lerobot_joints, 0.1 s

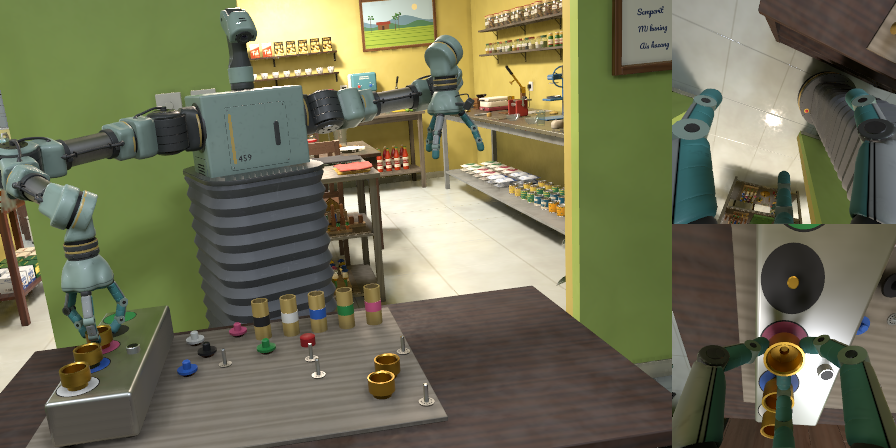R joints 83 73 -98 96 -120 91 130, 437 -476 128, 0 0 -100, 68 73 0, 40, tips 0 -27 146, 24 14 146, -25 14 146. L joints 115 88 -91 124 -129 141 -74, 304 439 338, 0 -1 -100, 53 -85 0, 142, tips 0 82 147, 71 -41 147, -71 -41 147. Torso joints 431. Base. Camera 1655 -521 561, -88 41 -23, 44 89 -10
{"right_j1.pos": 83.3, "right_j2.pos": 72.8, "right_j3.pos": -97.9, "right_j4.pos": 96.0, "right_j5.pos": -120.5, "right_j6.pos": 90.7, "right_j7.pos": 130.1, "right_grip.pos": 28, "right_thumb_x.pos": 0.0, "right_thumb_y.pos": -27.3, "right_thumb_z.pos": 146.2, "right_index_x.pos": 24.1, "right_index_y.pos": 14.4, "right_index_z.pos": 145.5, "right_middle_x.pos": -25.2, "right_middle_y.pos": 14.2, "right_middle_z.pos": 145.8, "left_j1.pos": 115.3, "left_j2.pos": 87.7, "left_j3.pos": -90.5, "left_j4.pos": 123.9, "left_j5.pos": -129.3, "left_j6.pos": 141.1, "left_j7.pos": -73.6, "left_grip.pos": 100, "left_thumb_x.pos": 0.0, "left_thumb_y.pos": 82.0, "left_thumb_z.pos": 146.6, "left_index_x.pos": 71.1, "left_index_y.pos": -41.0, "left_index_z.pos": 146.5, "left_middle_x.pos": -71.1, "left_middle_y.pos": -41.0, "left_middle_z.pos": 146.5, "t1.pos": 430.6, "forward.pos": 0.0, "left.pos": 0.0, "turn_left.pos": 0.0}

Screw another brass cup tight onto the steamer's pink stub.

{"right_j1.pos": 83.4, "right_j2.pos": 72.8, "right_j3.pos": -97.7, "right_j4.pos": 96.1, "right_j5.pos": -120.4, "right_j6.pos": 91.0, "right_j7.pos": 161.2, "right_grip.pos": 18, "right_thumb_x.pos": 0.0, "right_thumb_y.pos": -11.5, "right_thumb_z.pos": 140.1, "right_index_x.pos": 6.7, "right_index_y.pos": 4.0, "right_index_z.pos": 137.5, "right_middle_x.pos": -7.0, "right_middle_y.pos": 3.6, "right_middle_z.pos": 137.7, "left_j1.pos": 115.4, "left_j2.pos": 87.6, "left_j3.pos": -90.5, "left_j4.pos": 123.8, "left_j5.pos": -129.4, "left_j6.pos": 141.4, "left_j7.pos": -73.8, "left_grip.pos": 100, "left_thumb_x.pos": 0.0, "left_thumb_y.pos": 82.0, "left_thumb_z.pos": 146.6, "left_index_x.pos": 71.1, "left_index_y.pos": -41.0, "left_index_z.pos": 146.5, "left_middle_x.pos": -71.1, "left_middle_y.pos": -41.0, "left_middle_z.pos": 146.5, "t1.pos": 429.5, "forward.pos": 0.1, "left.pos": 0.0, "turn_left.pos": 0.0}
